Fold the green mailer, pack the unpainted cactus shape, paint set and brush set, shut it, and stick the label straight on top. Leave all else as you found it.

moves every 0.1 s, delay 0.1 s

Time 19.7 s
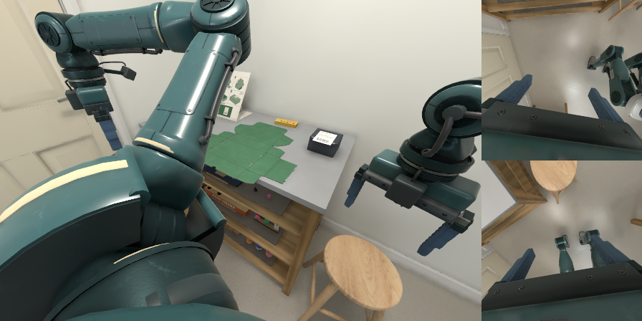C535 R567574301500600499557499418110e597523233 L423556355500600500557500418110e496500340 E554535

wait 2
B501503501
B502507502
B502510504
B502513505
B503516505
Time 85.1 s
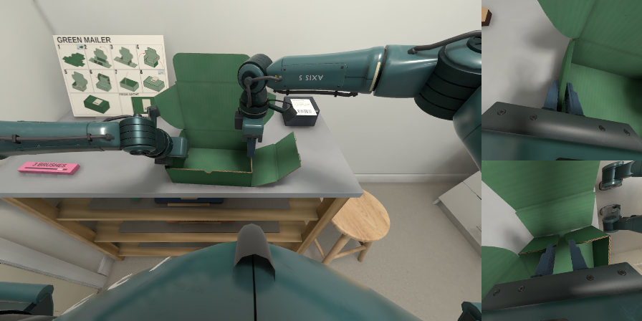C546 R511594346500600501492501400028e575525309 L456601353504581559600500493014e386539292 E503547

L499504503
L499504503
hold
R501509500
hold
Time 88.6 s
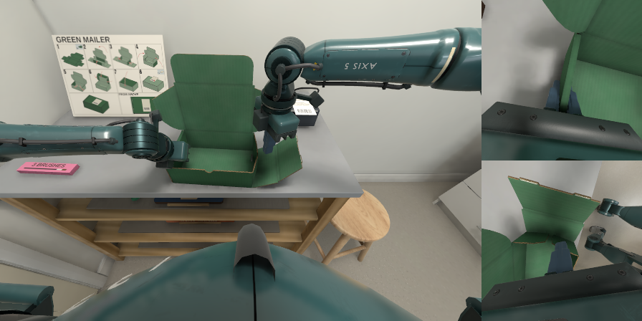C546 R522584335497600503544504410000e589520302 L456605352504582557600500493010e386540293 E503547

R534499500502460501500
R534500511501459501500
R535500520502459501500
R535501526502459502500
R533501526502462501500
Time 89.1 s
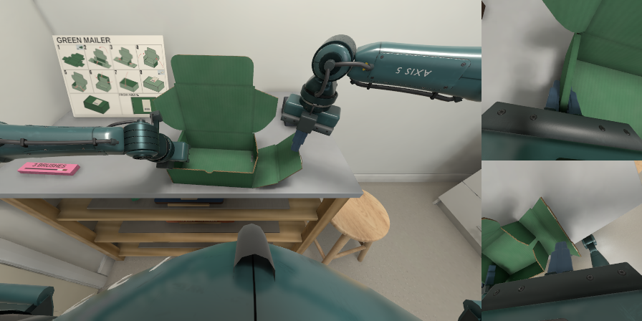C546 R541584338492600502593508464000e605525294 L456605352504582557600500493010e387540293 E503547

R521501517502475500500
hold
R500501501500498500500
hold
hold
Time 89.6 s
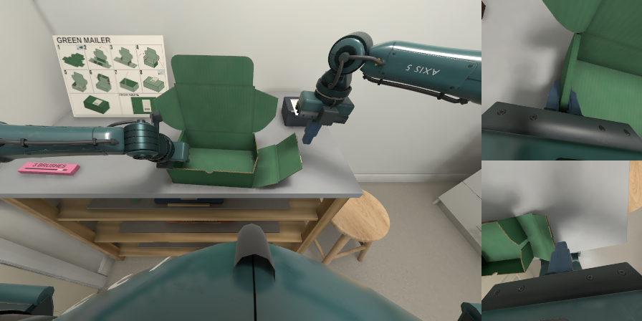C546 R548584344490600501599510493000e608528292 L456605352504582557600500493010e387540293 E503547

hold
hold
R500501500
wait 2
R502512498500501502500e505502496
R503523497500501505500
R504529497500501506500
R500525498501501507500
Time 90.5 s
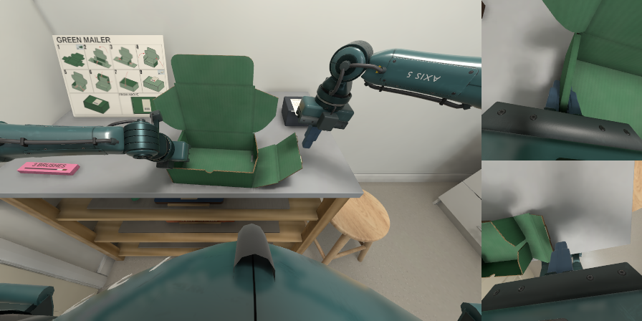C546 R549588343487599501599513492000e610529291 L456605352504582557600500493010e387540293 E503547

R478503500501500515500
R456480503502500523514
R453474504502500521500
R461481503501500513524
R466489503500500504500
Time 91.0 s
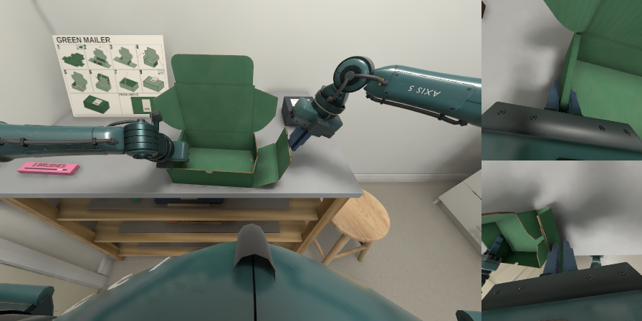C546 R535587344460592504591540492012e612536290 L456605352504582557600500493010e387540293 E503547

R468495503499500497520e475489519
R469501503499500492500 L499504502
R471507502499500490520
R476512502499500489500
R482514502499500489520
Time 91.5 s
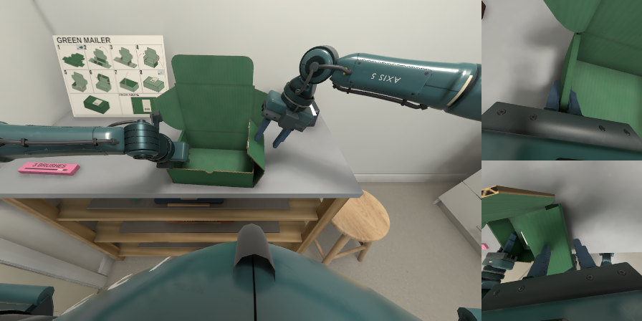C546 R519585345465594503593535492050e599532300 L456605352504582557600500493010e387540293 E503547

R483515502499500487500
R484513501500500485507
R489511501505500485500
R495509500510500488486
R498511500515501491500
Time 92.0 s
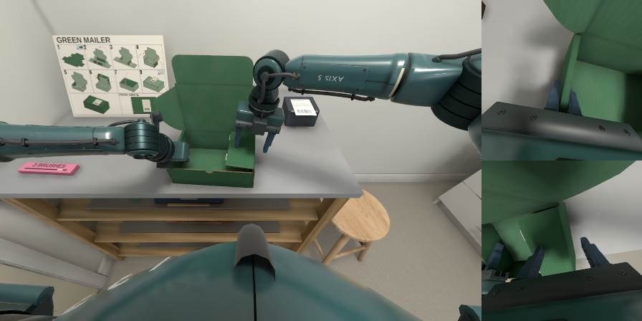C546 R510591346488599505599512491072e582528307 L456605352504582557600500493010e387540293 E503547

R499512500518501493472
R500512500519501494500
R500512501520501494482
R500513501519501495500
R500513500518501497500
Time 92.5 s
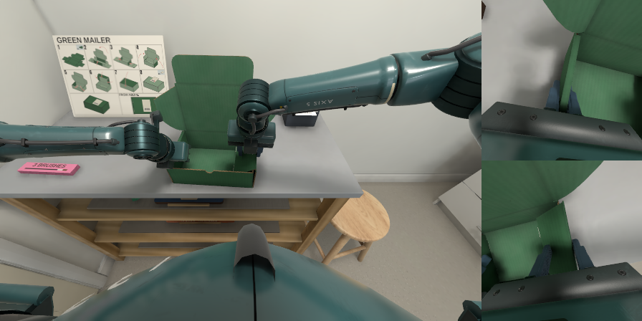C546 R510597346503593536600501491037e578524307 L456605352504582557600500493010e387540293 E503547

R500513500516500499497
R500512500512500500500
R503508500507500500500
R506504500502500499490e501498499
R508503501500501499488
